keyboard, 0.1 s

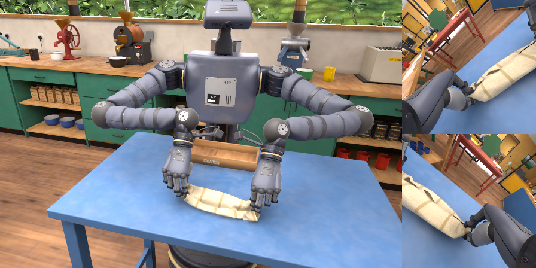R -44 507 684, 0 100 -2, -22 -2 -98, 0, tips 15 33 125, 24 48 125, 7 49 126, -10 40 64, -21 39 58. L 168 507 624, -1 100 -2, 35 2 94, 0, tips 14 -34 126, 24 -49 125, 7 -50 127, -10 -40 60, -21 -41 54. Base. Camera 533, 1 42 91, 100 -2 0

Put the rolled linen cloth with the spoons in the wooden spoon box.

R> r10 ring 0 0 -2 L> r11 ring 0 -1 -2
